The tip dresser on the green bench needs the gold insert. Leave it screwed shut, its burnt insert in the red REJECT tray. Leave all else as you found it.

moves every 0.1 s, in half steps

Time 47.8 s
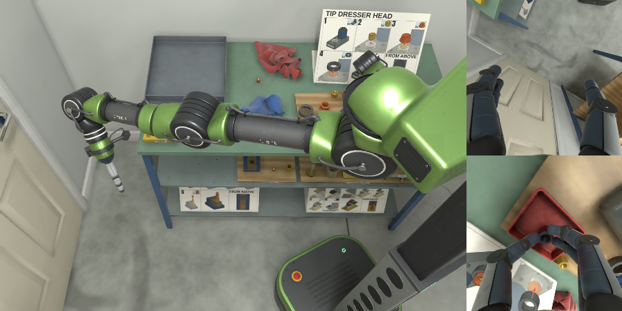C558 R630831525498600497435496424015t500484644i512514645m488518646e654756435 L412771406500600500547500412126t500575645i512426647m488426647e482693391

R503518500
R503510500t500512495
Ri500492497m500487495
hold
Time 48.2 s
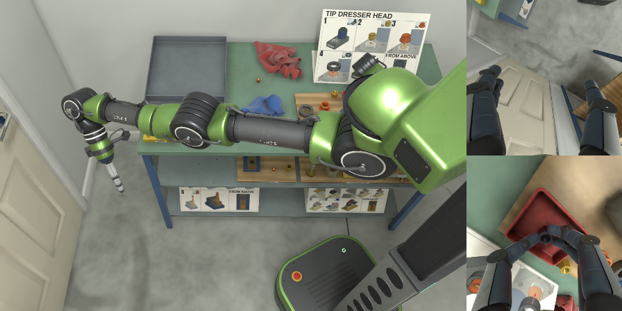C558 R630833525498600497435497424015t500484644i512514645m488519646e654756436 L412771405500600500547500412126t500575645i512426647m488426647e482693391

hold
R503502500500502500500t500510496i500493497m500489496
R503500500t500503499i500497499m500496499
Rt500499500i500501500m500501500
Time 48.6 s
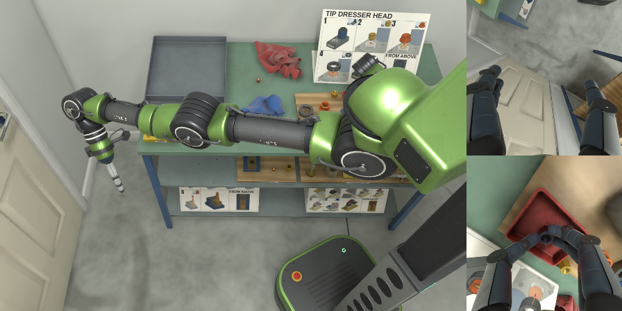C558 R630833525498600497434497425015t500484643i512514645m488519646e654756436 L412771405500600500547500412126t500575645i512426647m488426647e482693391

R503498500t500498500i500502500m500502500
R503494500t500497500i500503500m500503500
R503488500t500497500
R503482500i500502500
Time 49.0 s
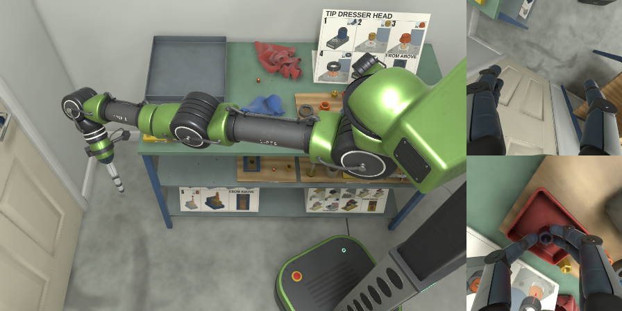C558 R630832525498600497434497425022t500481644i512517646m488522646e654756436 L412771406500600500547500412126t500575645i512426647m488426647e482693391

R501476498500498500500t500497501i500506500m500502500
R489468502500496500500t500496501
R471464509502492501500t500495501i500506500
R446470520503488500500t500496501i500503501m500501500
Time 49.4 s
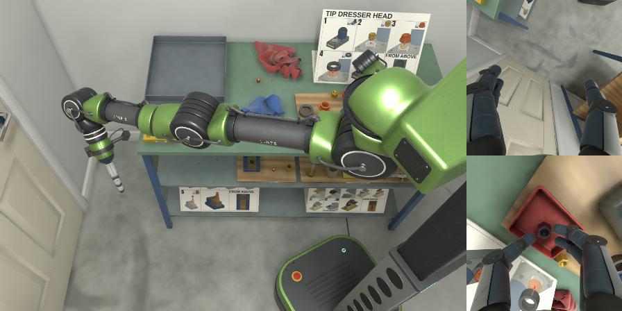C558 R629828525498600498435497424029t500477645i512523646m488524646e654756435 L412771405500600500547500412126t500575645i512426647m488426647e482693391

R422480530503484500500i500502501
R409494533504480498500
R407504534504480498500
R423512528504482498500
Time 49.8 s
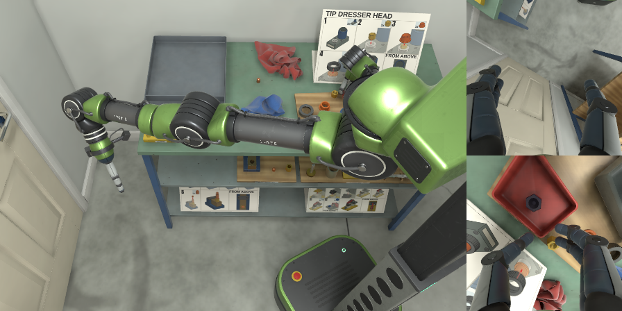C558 R616827530499600499443499418033t500474645i512525647m488524646e648753442 L412771406500600500547500412126t500575645i512426647m488426647e482693391

R440516521501486498500
R465512511
R484506506
hold
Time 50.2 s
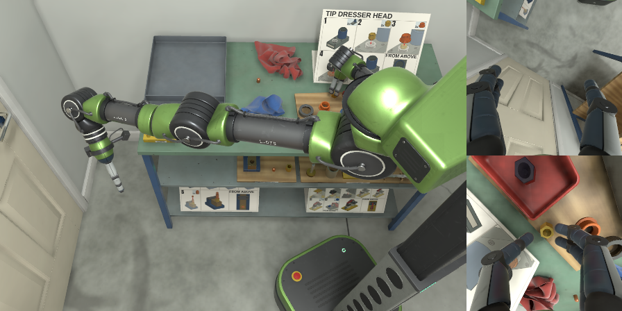C558 R608829533500600500447500415033t500474645i512525647m488524646e643750447 L412771406500600500547500412126t500575645i512426647m488426647e482693391

hold
hold
hold
R501508498
R500514497502500501500
